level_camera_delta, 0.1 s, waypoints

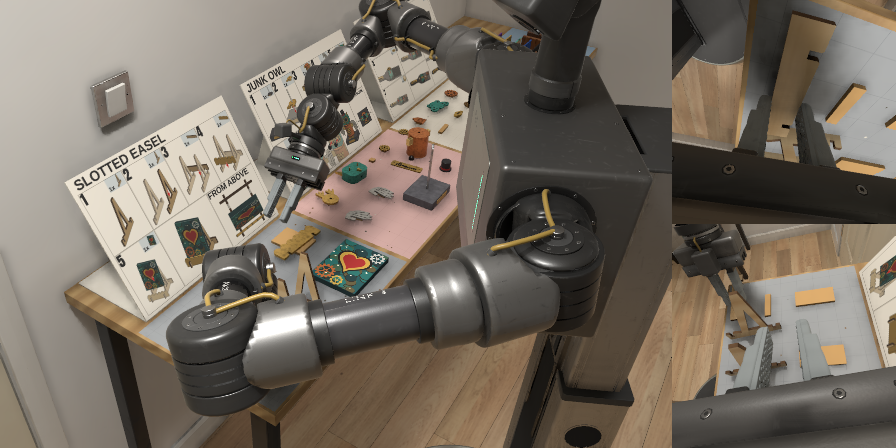R -88 751 1015, -36 58 -72, -89 0 45, 24. L -68 900 794, 16 94 29, -87 0 49, 25. Base. Camera 1791, 2 61 80, 100 -3 0

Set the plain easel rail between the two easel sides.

R501501500499500501500 L489474492508469498475 B500500500
